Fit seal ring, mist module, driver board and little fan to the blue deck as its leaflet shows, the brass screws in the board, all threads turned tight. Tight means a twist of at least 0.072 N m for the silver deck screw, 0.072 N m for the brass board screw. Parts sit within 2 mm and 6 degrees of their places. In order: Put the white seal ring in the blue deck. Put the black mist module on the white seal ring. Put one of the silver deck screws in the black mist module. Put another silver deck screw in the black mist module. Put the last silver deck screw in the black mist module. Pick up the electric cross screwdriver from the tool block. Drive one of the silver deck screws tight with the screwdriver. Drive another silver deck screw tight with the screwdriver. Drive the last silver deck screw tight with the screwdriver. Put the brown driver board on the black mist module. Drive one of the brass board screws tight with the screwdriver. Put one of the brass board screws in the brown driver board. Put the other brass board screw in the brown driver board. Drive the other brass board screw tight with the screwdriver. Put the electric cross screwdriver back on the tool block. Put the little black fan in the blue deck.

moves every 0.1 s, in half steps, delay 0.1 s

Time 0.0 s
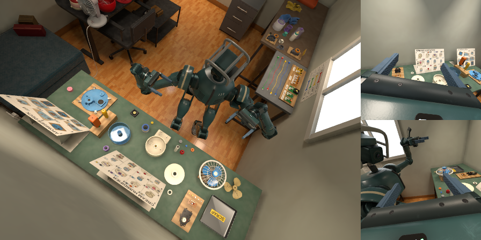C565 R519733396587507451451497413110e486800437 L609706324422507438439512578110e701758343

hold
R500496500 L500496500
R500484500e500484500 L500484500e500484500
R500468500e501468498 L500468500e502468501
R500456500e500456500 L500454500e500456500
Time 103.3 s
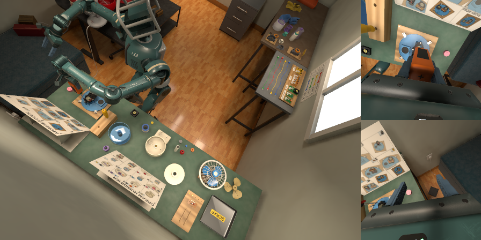C565 R329753458446571455436500577078e379729555 L379758405500600499413500549042e445718370

L500504557500508500500
L501516531
L501514508
L500504503
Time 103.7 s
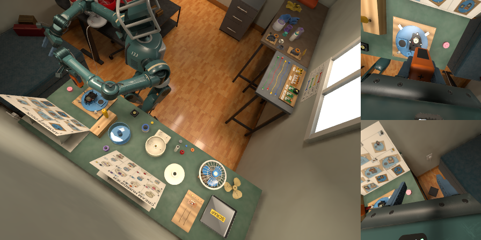C565 R329753458446571455436500577078e379729555 L379759416500600498416501554042e441717375

hold
hold
L501512498
L500524497501500498500
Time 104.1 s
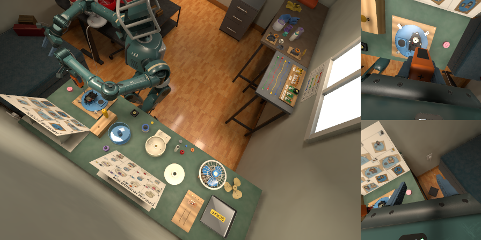C565 R329753458446571455436500577078e379729555 L379759416500600499416500554042e441718375

L500524497
L500516500
L500512500
L500512500
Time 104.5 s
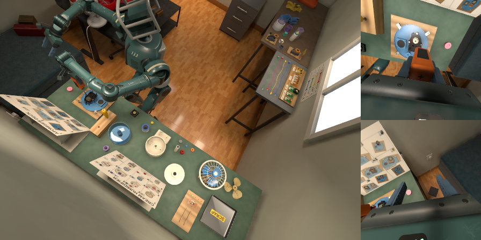C565 R329753458446571455436500577078e379729555 L379764416500600499416501554042e441720375

L500510500
L500514500
hold
hold
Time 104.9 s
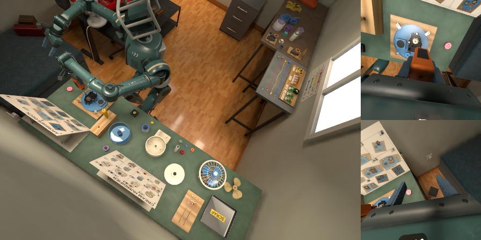C565 R329753458446571455436500577078e379729555 L379765416500600499416500554042e441721374

hold
hold
hold
L500514500
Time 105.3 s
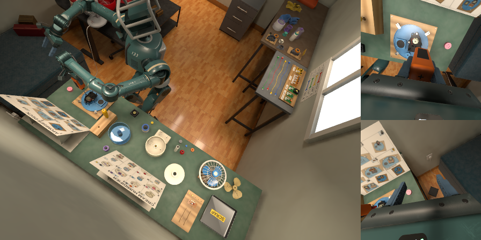C565 R329753458446571455436500577078e379729555 L379765416500600499416500554042e441721374

hold
hold
hold
hold
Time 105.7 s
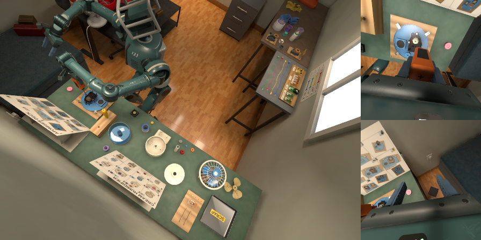C565 R329753458446571455436500577078e379729555 L379765416500600499416500554042e441721374

hold
hold
hold
hold
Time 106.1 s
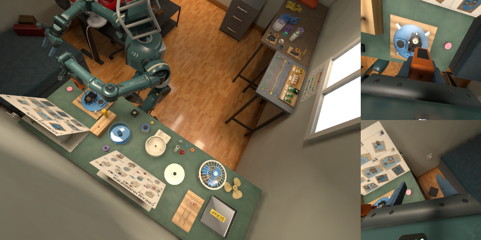C565 R329753458446571455436500577078e379729555 L379765416500600499416500554042e441721374

L500512500
hold
L500512500
hold
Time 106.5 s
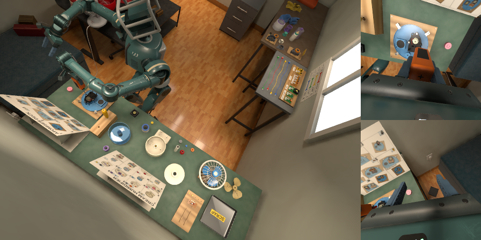C565 R329753458446571455436500577078e379729555 L379765416500600499416500554042e441721374

hold
hold
hold
hold
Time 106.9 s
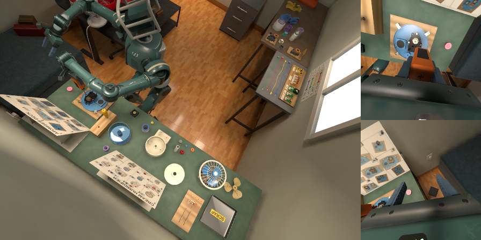C565 R329753458446571455436500577078e379729555 L379765416500600499416500554042e441721374

L500512500
hold
hold
hold
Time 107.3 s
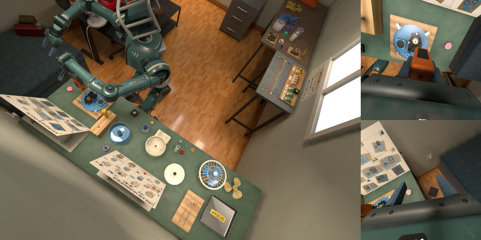C565 R329753458446571455436500577078e379729555 L379765416500600499416500554042e441721374

hold
hold
hold
L500512500
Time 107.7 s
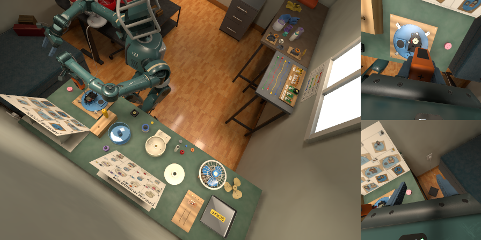C565 R329753458446571455436500577078e379729555 L379765416500600499415500553042e441721374

hold
hold
hold
hold
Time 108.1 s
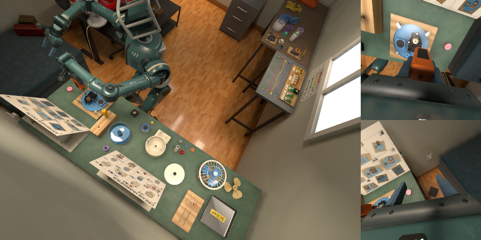C565 R329753458446571455436500577078e379729555 L379765416500600499414500552042e441721374

hold
hold
hold
L500514500
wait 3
L500510500498502499500
L500508500498498499500
L500506500500494500500
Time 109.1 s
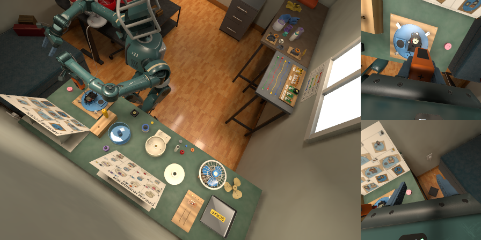C565 R329753458446571455436500577078e379729555 L379765416500600499415501552042e441721374

L500500500500492500500
L500486500
L501468498
L514454496500502500500
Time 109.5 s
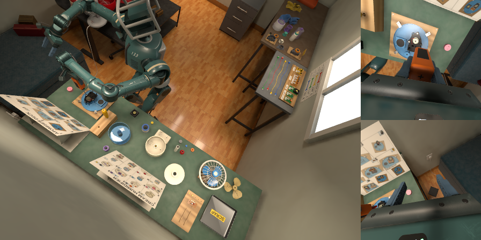C565 R329753458446571455436500577078e379729555 L379765416500600499413501549042e441720375

L532452492500508500500
L563458486500516500500
L585464481500524500500e554478443
L598470481500532500500e565464442
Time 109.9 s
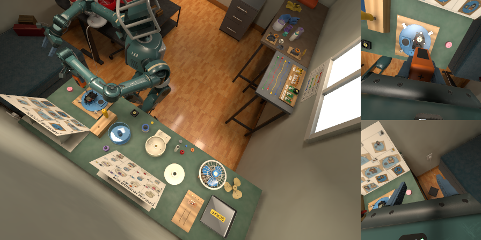C565 R329753458446571455436500577078e379729555 L386756414500600499416500554042e445716370

L598472484500534497500e564468449
L594474488500536497500e559482455
L588476489501536498500e555490460
L587476488500536500500e562478465
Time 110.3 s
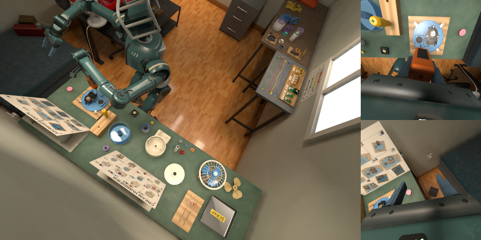C565 R329753458446571455436500577078e379729555 L406750411500600499431501573042e459711359

L591476489500536500500e566476469
L594478488500536497500e566486469
L598478487500534497500e566498469
L597482485500530500500
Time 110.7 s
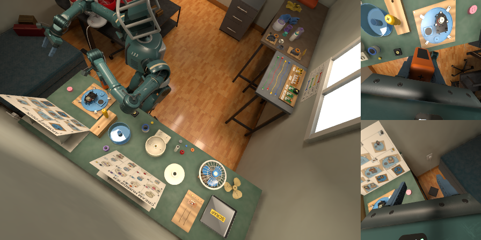C565 R329753458446571455436500577078e379729555 L425745408499600499453501588042e472707352

L591488486500526500500
L574494488501518498500
L553498491501510498500
L527500496
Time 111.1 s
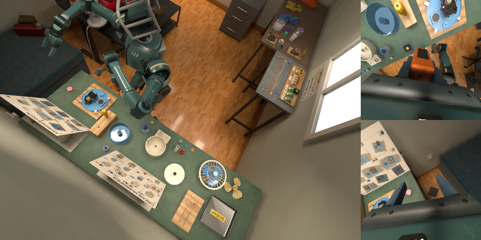C565 R329753458446571455436500577078e379729555 L444743405499600499470501595042e486709346

L508500499498502499500
L500498500
hold
hold
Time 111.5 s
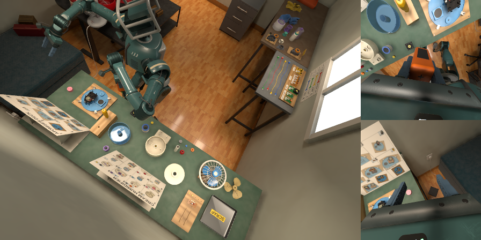C565 R329753458446571455436500577078e379729555 L447743404499600498472501596042e489709345

B500501502
B500504504
B501507508
B501509511
